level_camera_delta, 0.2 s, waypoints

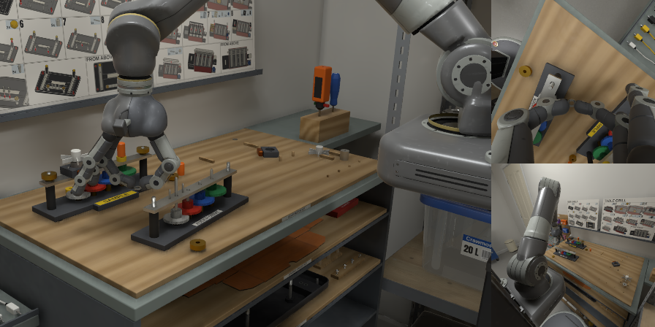R -187 385 992, -1 100 0, -99 -1 15, 7, tips 0 -18 158, 30 101 174, 0 12 160, -30 97 175. Base. Camera 1375, 1 32 95, 100 -4 0

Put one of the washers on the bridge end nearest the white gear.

R522490481500531499493t500504498i500499500m500494497r500498501
